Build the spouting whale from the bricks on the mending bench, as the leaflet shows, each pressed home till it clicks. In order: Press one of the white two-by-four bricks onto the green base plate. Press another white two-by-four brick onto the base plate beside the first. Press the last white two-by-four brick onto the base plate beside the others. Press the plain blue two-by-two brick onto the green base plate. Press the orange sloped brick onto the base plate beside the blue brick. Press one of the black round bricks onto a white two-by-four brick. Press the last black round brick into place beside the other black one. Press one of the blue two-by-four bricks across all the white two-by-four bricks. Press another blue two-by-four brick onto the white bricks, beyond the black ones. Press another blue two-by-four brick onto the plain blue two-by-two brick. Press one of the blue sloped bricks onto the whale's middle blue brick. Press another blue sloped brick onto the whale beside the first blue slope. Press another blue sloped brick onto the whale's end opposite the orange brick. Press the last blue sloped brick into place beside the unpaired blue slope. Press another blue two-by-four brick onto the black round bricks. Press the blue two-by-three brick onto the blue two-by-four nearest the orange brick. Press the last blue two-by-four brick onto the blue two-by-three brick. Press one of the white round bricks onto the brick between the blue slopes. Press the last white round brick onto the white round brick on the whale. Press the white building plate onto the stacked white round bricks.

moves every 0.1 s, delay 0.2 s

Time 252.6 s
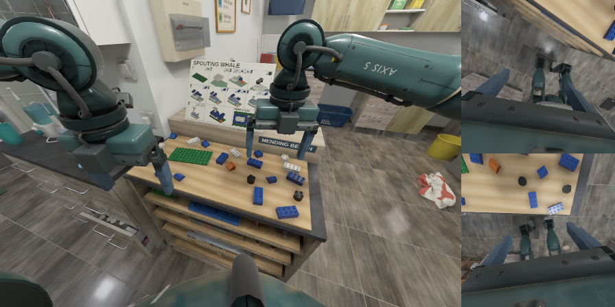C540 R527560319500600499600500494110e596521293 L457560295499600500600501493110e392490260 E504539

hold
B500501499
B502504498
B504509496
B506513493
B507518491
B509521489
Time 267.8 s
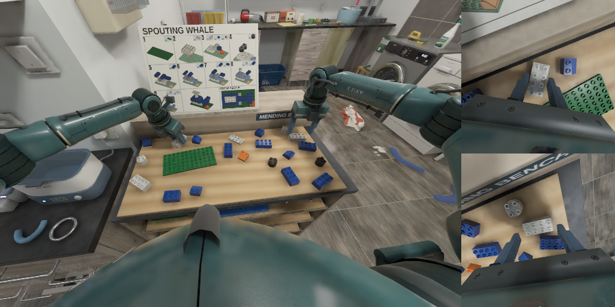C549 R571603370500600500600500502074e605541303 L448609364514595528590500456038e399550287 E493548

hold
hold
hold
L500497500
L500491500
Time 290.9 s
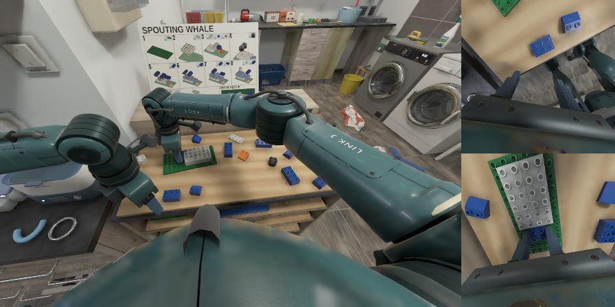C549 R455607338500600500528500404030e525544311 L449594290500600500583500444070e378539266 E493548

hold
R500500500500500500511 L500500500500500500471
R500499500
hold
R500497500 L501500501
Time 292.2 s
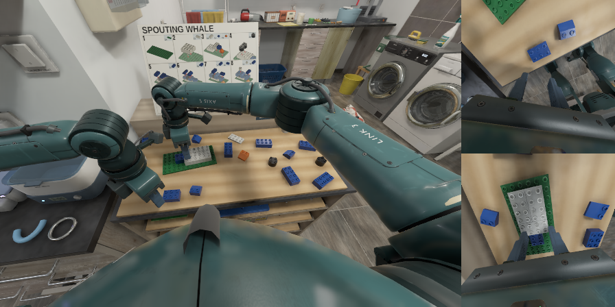C549 R468599338499600501531501405041e544539318 L453594293500600500583500444041e382539272 E493548

R558497499500495499500 L519500516
R559497499500495500500 L522499518
R558498499499496500500 L525499521
R559499500499496499500 L528499524
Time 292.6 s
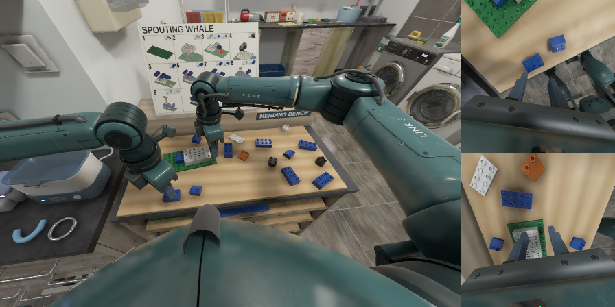C549 R492597337499600501538501407041e569538318 L460594299500600500583500444041e389540280 E493548

R558500500500496499500 L532500527
R558500499500496499500 L535501529
R558500499500496499500 L537501530e537499523
R557501499499495499500 L537501531e539497521
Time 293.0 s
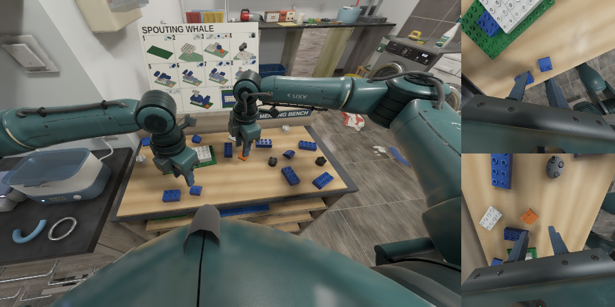C549 R514597337499600500542501409041e586538314 L470594309500600500583500444041e399540288 E493548

R557501499499495500500 L537502531e539499518
R557502499499496500500 L536503531e541500516
R558502499500496500500 L537502531501500499500
R558504499500496499500 L537504531
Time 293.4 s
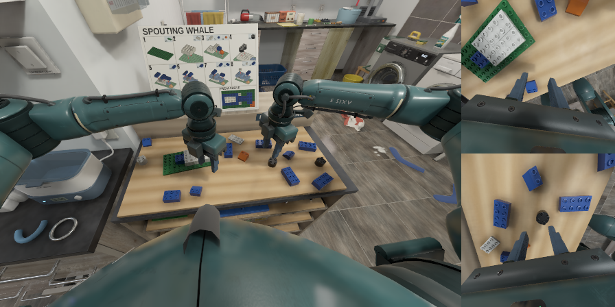C549 R541598337499600500549500413041e609538299 L488595323500600499583500444041e420541299 E493548

R557504499500496499500 L537505530
R557505499500496499500 L536508530
R551506499500496500500 L531510527
R543508499500496500500 L526512522
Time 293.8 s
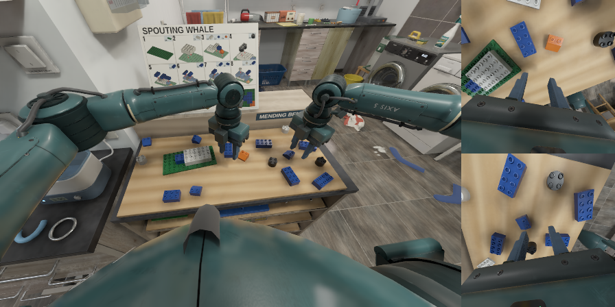C549 R562599337499600500553501415041e620539288 L501596335500600500583500444041e434541302 E493548

R531510499500496499500 L518513516
R521510500 L510513509
R510508500 L504511505
R503506500500500500500 L501507502
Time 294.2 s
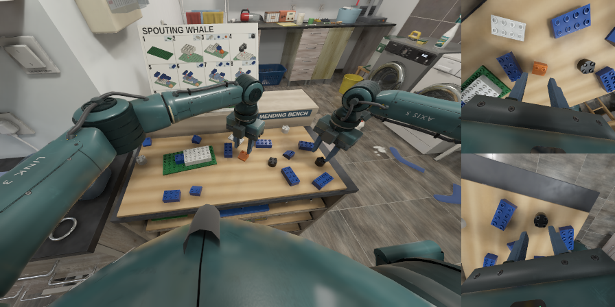C549 R581603337499600500559501419041e627540277 L513601345500600500583500444041e451544303 E493548

hold
L499501500
hold
hold
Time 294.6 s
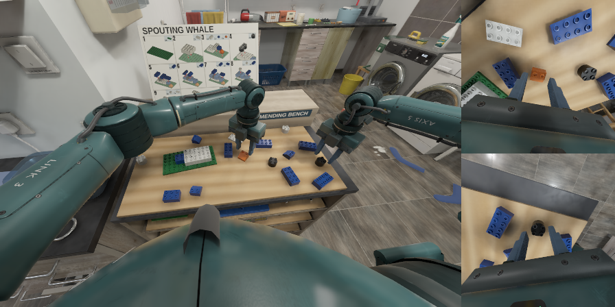C549 R583605337499600500559501419041e627540276 L514604345501600500583500444041e452545302 E493548

L500503500500500500497
L500507500
L500511500
L500513500
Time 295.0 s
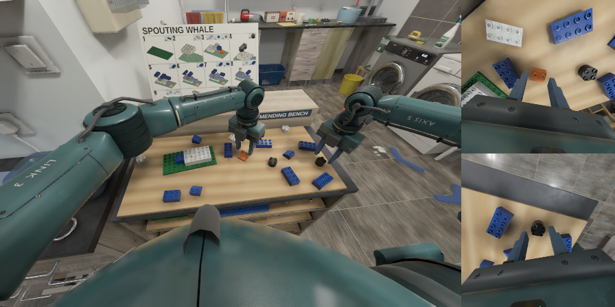C549 R583605337499600500559501419041e627540276 L513605345500600501583500444038e452546302 E493548

L500511500
L500508500
hold
hold
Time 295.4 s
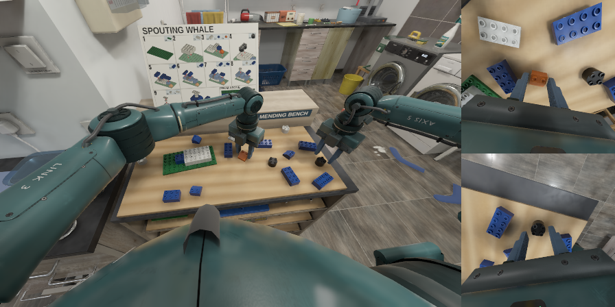C549 R583605337499600500559501419041e627540276 L513609345501600500583500444038e452548302 E493548

hold
hold
hold
L500500500500500500462
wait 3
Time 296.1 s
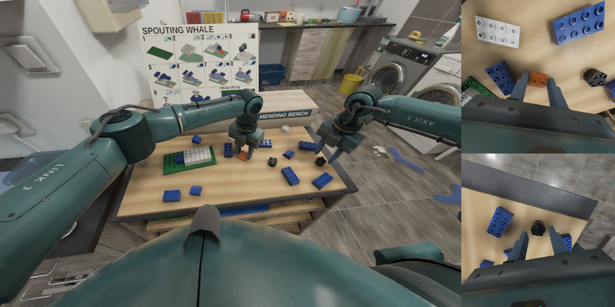C549 R583605337499600500559501419041e627540276 L513610345501600501583500444033e452549302 E493548

hold
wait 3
L500497500
L500491500
L495483500500502500500e493488502
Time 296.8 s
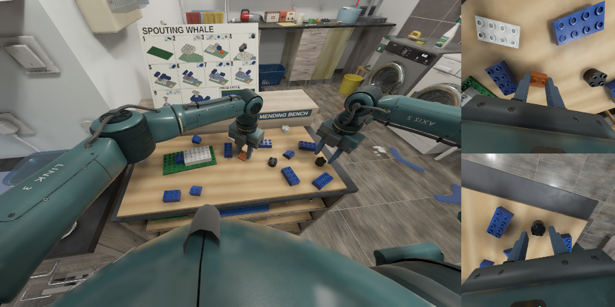C549 R583605337499600500559501419041e627540276 L513610345501600501583500444030e452548302 E493548

L485476500500506500500e482483503
L470475500500509500500
L456479500500512500500
L447485499500513500500
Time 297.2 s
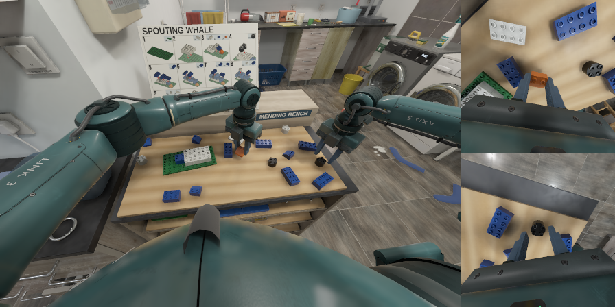C549 R583605337499600500559501419041e627540276 L507601345501600501578500438030e445543303 E493548

L443490499499513500500
L442494499499513501500e452496490
L442497499500513501500e452496486
L442500499500513500500e453497483
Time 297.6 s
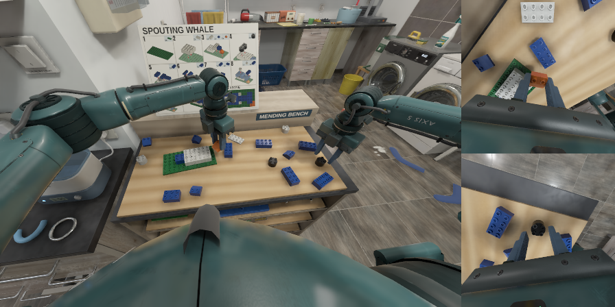C549 R583605337499600500559501419041e627540276 L484596345501600501565500424030e423541300 E493548

Re500499500 L442502499499513500500e458500482
L444504499499514500500e462502480
L448506499500514500500e466500480
L455509499500513500500
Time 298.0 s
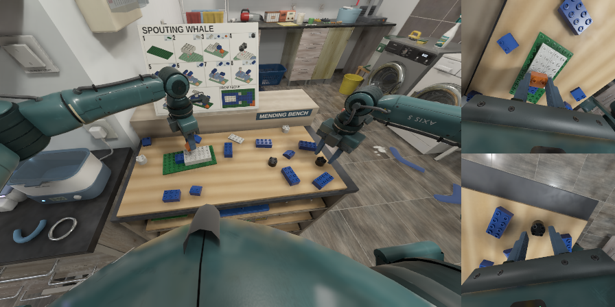C549 R583605337499600500559501419041e627539276 L460597344501600500549500413030e405541292 E493548

L463509500500513501500
L473510499500511501500
L483512499500509501500
L491511500500506500500
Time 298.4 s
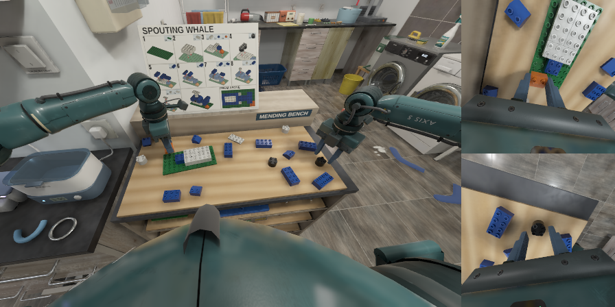C549 R583605337499600500559501419041e627539277 L444600343501600500532500405030e396542286 E493548

L496510501
L499508500
L501506500
L501503500
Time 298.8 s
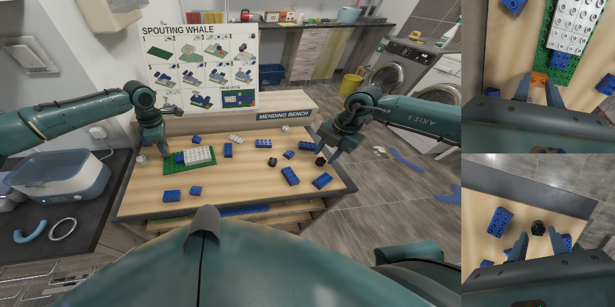C549 R583605337499600500559501419041e627539276 L441604343501600500527500404030e395543285 E493548

hold
hold
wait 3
R500503500500500500497 L500502500
R500507500 L500504500
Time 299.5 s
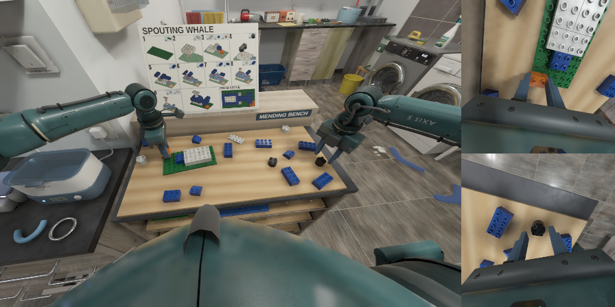C549 R583605337499600500559501419041e627539276 L442606343501600500527500404030e395544285 E493548

R500512500 L500506500
R500513500 L500507500
R500511500 L499511498
R500507500 L498514497499500501500
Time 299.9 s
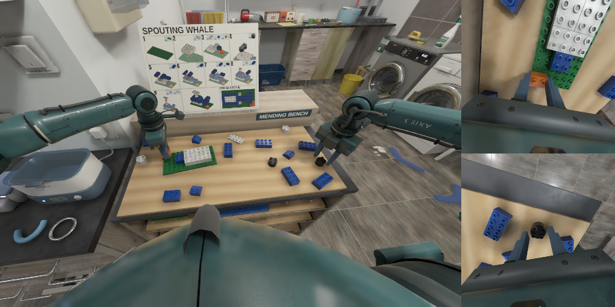C549 R583609337499600500559500419038e627540277 L442608343501600500527500404030e395545285 E493548

R500504500 L498514497
L498511497
L499506499499500500500
L500502500500500500500
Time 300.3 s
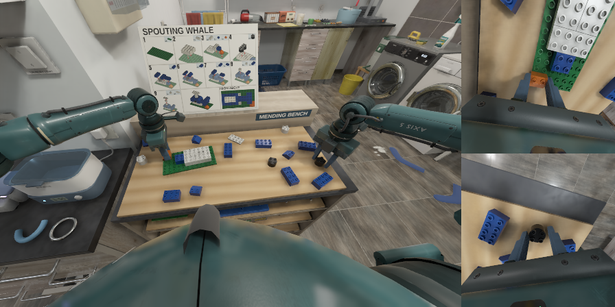C549 R583611337499600500559501419038e627541278 L441609344501600500527500404030e395546285 E493548

L500500500
hold
hold
R500500500500500500462 L500500500500500500540
L500499500500500500540
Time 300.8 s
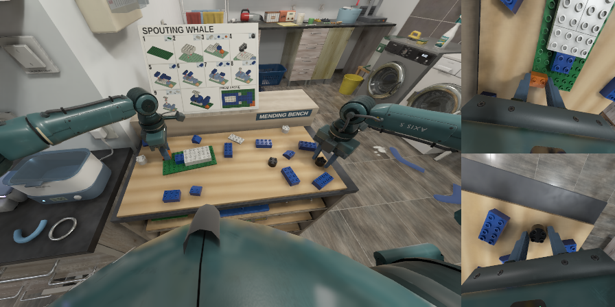C549 R583611337499600500559501419038e627541277 L442608343501600500527500404030e395546285 E493548

L500499500500500500538
R500499500 L500498500
R500494500 L495496499500502500500
R498488500 L489493497500505500500
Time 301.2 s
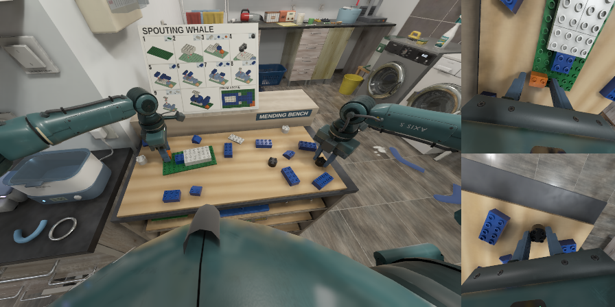C549 R583611337499600500559501419030e627541277 L442608343501600500527500404058e395546285 E493548

R488482501 L481488494500507500500
R475480501 L474484493500508500500
R460481502 L468481492500508500500e480487481
R450484502500499500500 L466480491500508500500
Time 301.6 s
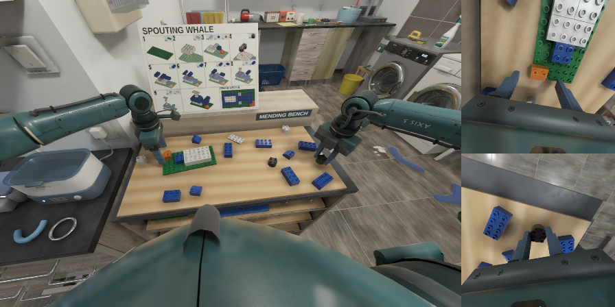C549 R580605337499600500559501419030e626540279 L436604341501600501520500402073e390544280 E493548

R444487502 L471482491500509500500
R443489502e472495536 L477486493500508500500
R443492502e469493536 L484491495500507500500
R443494502e465495534 L490495497500505500500
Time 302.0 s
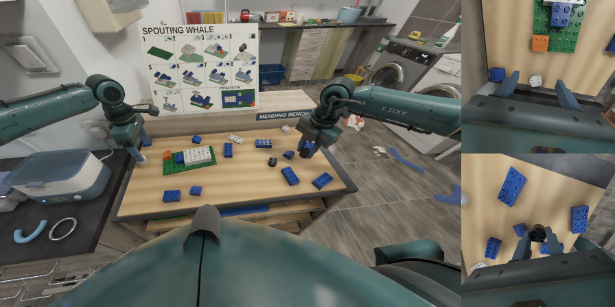C549 R559599337500600500560500420030e616538293 L423597338501600501508501400073e383539273 E493548

R443495502500499501500 L496498499
R444495502
R443496502500499500500
R442497502500499500500
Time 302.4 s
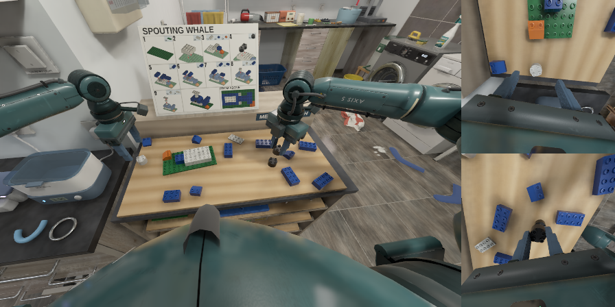C549 R535596338500600500560500420030e601537306 L420595337501600501502501400073e382539271 E493548

R442498502
R443499502
R444500502
R443500501500499501500
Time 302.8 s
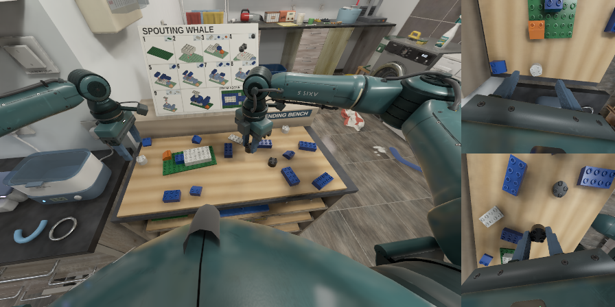C549 R511595339500600500561500421030e580537316 L420595337501600501502501400073e382539271 E493548

R446502501
R451503502
R459505502501499500500
R468506501
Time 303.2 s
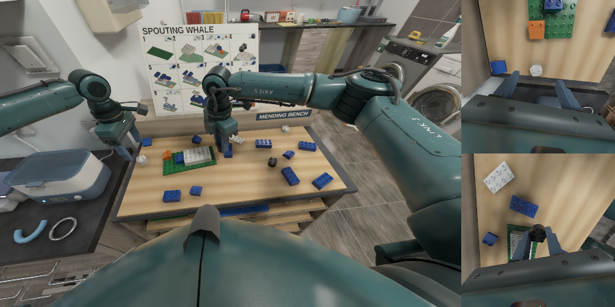C549 R488595339500600499562500421030e558538319 L420595337501600501502501400073e382539271 E493548

R478508501
R486509501
R494509500
R498509500
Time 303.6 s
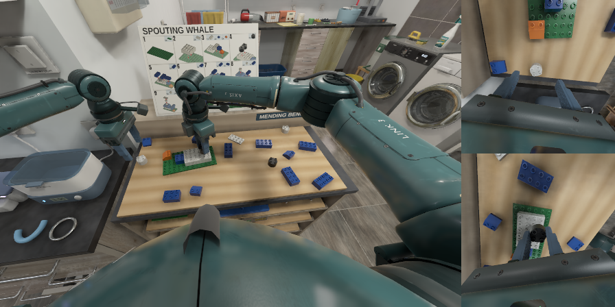C549 R476598339500600500562500422030e547540318 L420595337501600501502501400073e382539271 E493548

R500507500
R500505500
hold
hold
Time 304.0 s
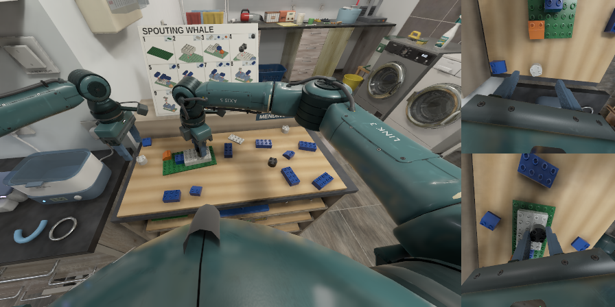C549 R475601339500600500562500422030e547542318 L420595337501600501502501400073e382539271 E493548

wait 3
R501502500
R501504500
R500506500
R500507500
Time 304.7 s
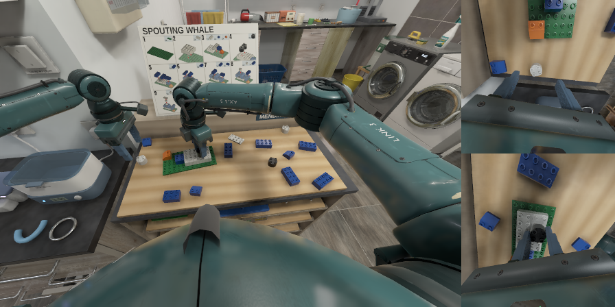C549 R475602339500600500562500422030e547542318 L420595337501600501502501400073e382539271 E493548

R501510499500499499500
R503514499
R503513499499500499500
R502511500
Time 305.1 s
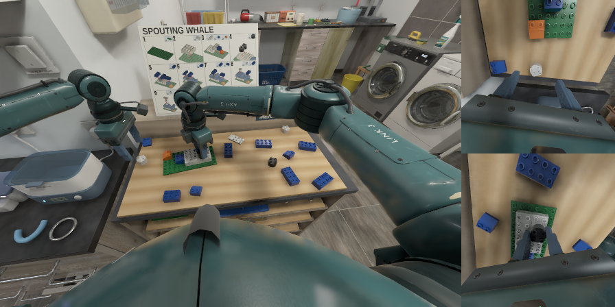C549 R475604340500600501563500422030e547543318 L420595337501600501502501400073e382539272 E493548

R501506500
R500502500500500500500
R499501500
hold
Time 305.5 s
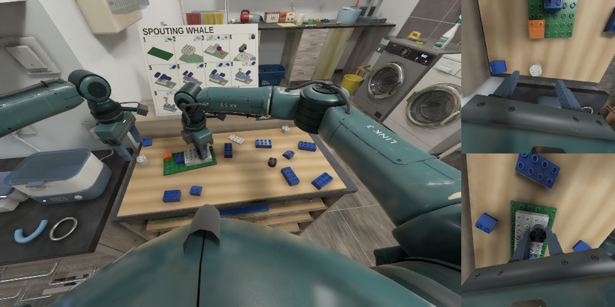C549 R475604340500600500563500422030e546543318 L420595337501600501502501400073e382539272 E493548

hold
hold
R500500500500500500512
hold
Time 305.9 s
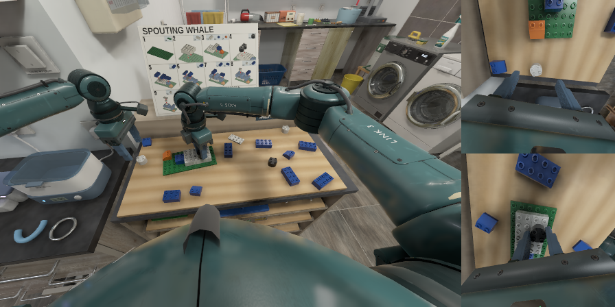C549 R475604339500600500563500422030e546543318 L420595337501600501502501400073e382539271 E493548

R500499500
R500497501
R500490501
R502483500
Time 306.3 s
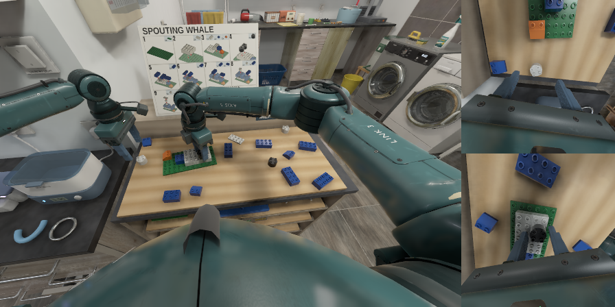C549 R475604339500600500563500422042e547543318 L420595337501600501502501400073e382539271 E493548

R513480499500498500500
R527481498500496500500
R542486498500495500500
R551491497499495500500
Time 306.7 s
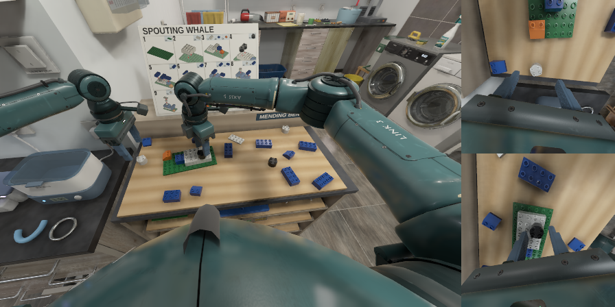C549 R480597339500600500565500424042e553539319 L420595337501600501502501400073e382539271 E493548

R555496497499495500500
R556500496500494500500
R557502496500494500500
R556504496499494500500e551499484
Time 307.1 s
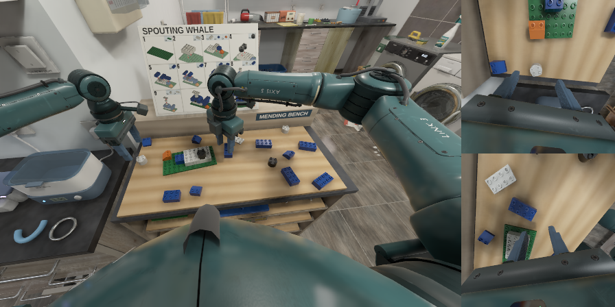C549 R503594338499600500571501429042e575538317 L420595337501600501502501400073e382539271 E493548

R556507497499494499500e549499480
R555510497500494499500
R549513497500494499500
R541514497500495500500
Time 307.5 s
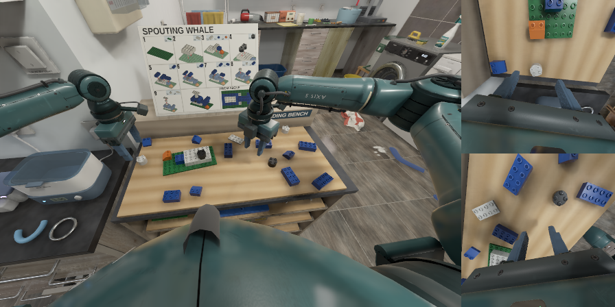C549 R526597337499600500577501436042e596538309 L420595337501600501502501400073e382539271 E493548

R528515498499495500500
R516515499
R507511500500498499500
R502506500
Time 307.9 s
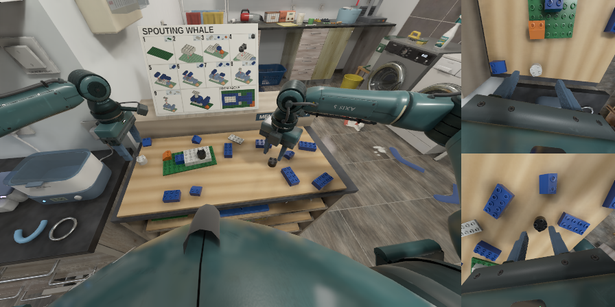C549 R539603336499600499581500441042e606541302 L420595337501600501502501400073e382539271 E493548

R500503500500500500500
hold
hold
hold
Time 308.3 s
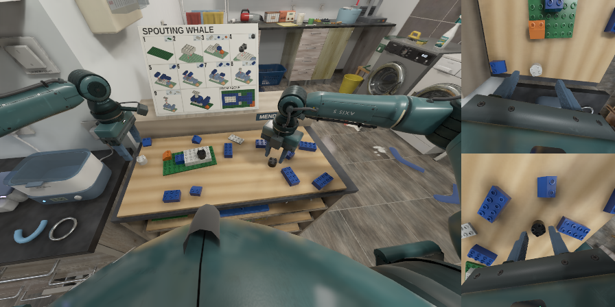C549 R539605336500600500581500441042e606541302 L420595337501600501502501400073e382539271 E493548

R500503500500500500496
R500507500
R500512500
R500513500
R500511500
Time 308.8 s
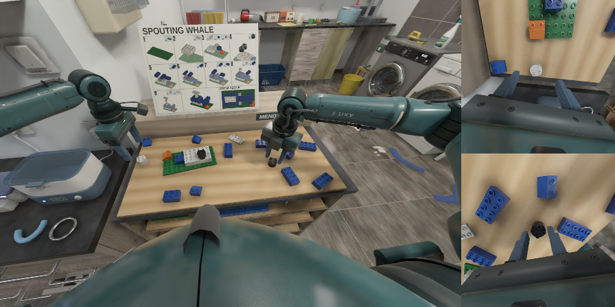C549 R539607336499600500581500441038e606542302 L420595337501600501502501400073e382539271 E493548

R500507500
R500504500
hold
R500500500
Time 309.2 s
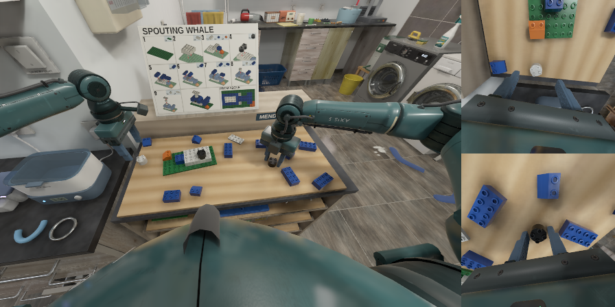C549 R539611336499600500581500441038e606544302 L420595337501600501502501400073e382539271 E493548

hold
hold
R500500500500500500462
hold
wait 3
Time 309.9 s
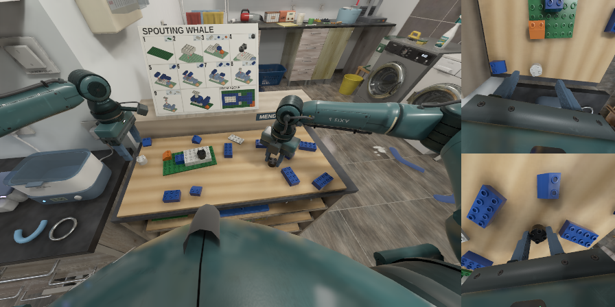C549 R539611336499600500581500441030e606544302 L420595337501600501502501400073e382539271 E493548

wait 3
R500497500
R500491500
R495483501500498500500
R487476502500496500500
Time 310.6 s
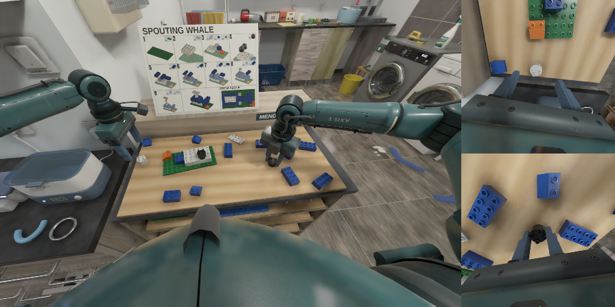C549 R539610336499600500581500441030e606544302 L420595337501600501502501400073e382539271 E493548

R474473505500493500500
R461475508500491500500e468487522
R451479509500490500500
R447483509500490500500
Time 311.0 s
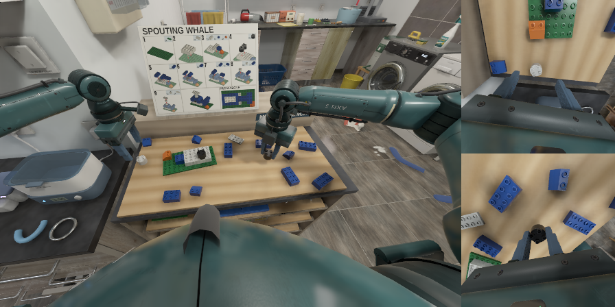C549 R529599338499600500586500449030e598539308 L420595337501600501502501400073e382539271 E493548

R447487509500491500500
R447490510501491500500
R447492511501490500500
R446494510500490501500
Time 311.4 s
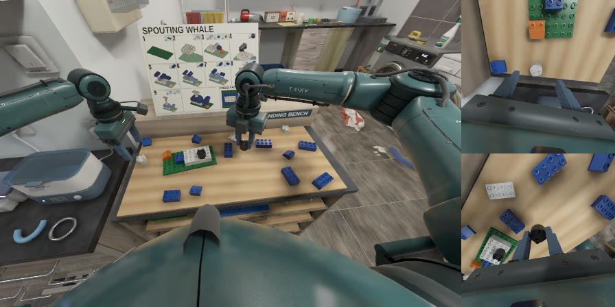C549 R507593341500600499592500461030e578536316 L420594337501600501502501400073e382539271 E493548

R447496510500490501500
R451499509501490501500
R458501508501490500500
R465504507500490500500
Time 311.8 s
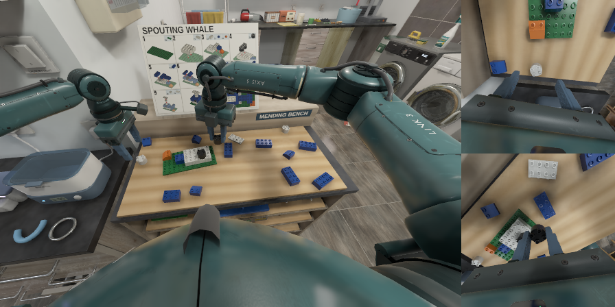C549 R485591345500600500597500476030e555536319 L420594337501600501502501400073e382539271 E493548

R474507505500492500500
R484510503501494500500
R492510502501496500500
R497510501
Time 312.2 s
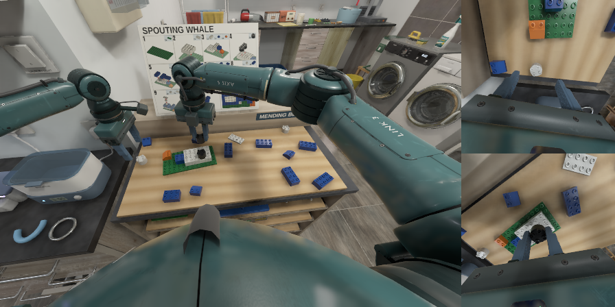C549 R474593347500600499599500486030e544537318 L420594337501600501502501400073e382539271 E493548

R499508500
R500506500
hold
R501502500
